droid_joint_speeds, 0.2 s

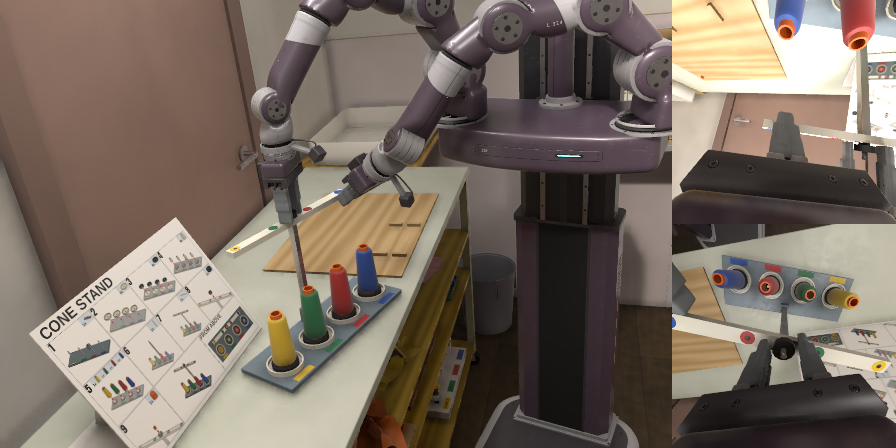R joints 34 22 36 83 0 39 41, 399 -421 279, 0 0 -100, 97 25 0, 39. L joints -59 40 42 61 101 30 -131, 269 -371 261, -12 -76 -63, 99 -16 1, 0. Torso joints 886. Base. Camera 1331 353 795, -74 -53 -42, -52 84 -13

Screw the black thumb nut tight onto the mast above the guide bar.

[0.00, -0.01, 0.00, 0.01, 0.00, 0.00, -0.01, 0.67, 0.00, 0.00, 0.00, 0.00, 0.00, 0.00, 0.00, 0.97, 0.000, 0.000, 0.000, 0.00]
